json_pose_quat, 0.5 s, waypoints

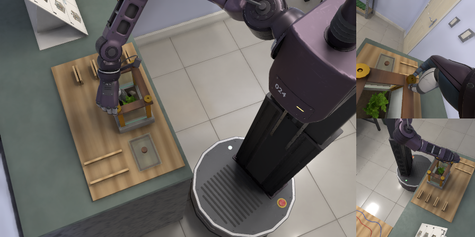R 400 -364 1039, 0 0 -100, 70 71 0, 9, tips 10 23 105, 13 53 106, 5 37 59, -8 34 53, -18 34 48. Base. Camera 592 127 2066, -28 -31 -91, -77 64 2
{"arm": {"position": [0.400, -0.364, 1.039], "rotation": [0.000, -0.380, -0.925, -0.002], "gripper": 0.009, "thumb": [0.010, 0.023, 0.105], "index": [0.013, 0.053, 0.106], "middle": [0.005, 0.037, 0.059], "ring": [-0.008, 0.034, 0.053], "little": [-0.018, 0.034, 0.048]}, "base": [0.000, 0.000, 0.000]}

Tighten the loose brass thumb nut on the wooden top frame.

{"arm": {"position": [0.399, -0.363, 1.040], "gripper": 0.015, "thumb": [0.002, 0.020, 0.105], "index": [0.022, 0.055, 0.106]}}
